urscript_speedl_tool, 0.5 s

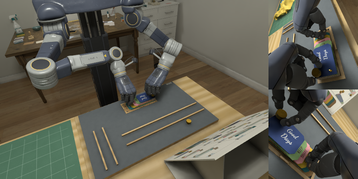R -59 526 577, -9 99 -5, 56 1 -83, 0, tips 15 41 124, 23 48 125, 6 49 125, -10 43 58, -22 40 53. L 59 506 609, 0 100 0, 74 1 67, 3, tips 1 -33 124, 30 -58 125, 7 -45 69, -10 -41 62, -22 -41 56. Base. Camera 571, -4 61 79, 100 6 0

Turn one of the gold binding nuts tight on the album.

speedl(in_tool([0.000, 0.000, 0.000, 0.00, 0.00, 0.00]), a=5) # right
rq_move(255) # right
set_thumb([0.000, 0.000, 0.000]) # right
set_index([0.000, 0.000, 0.000]) # right
set_middle([0.000, 0.000, 0.000]) # right
set_ring([0.000, 0.000, 0.000]) # right
set_little([0.000, 0.000, 0.000]) # right
speedl(in_tool([0.000, 0.000, 0.001, 0.00, 0.00, 0.00]), a=5) # left
rq_move(228) # left
set_thumb([0.034, 0.007, -0.001]) # left
set_index([-0.030, -0.006, -0.001]) # left
set_middle([0.000, 0.000, 0.000]) # left
set_ring([0.000, 0.000, 0.000]) # left
set_little([0.000, 0.000, 0.000]) # left
set_base([0.000, 0.000, 0.000])
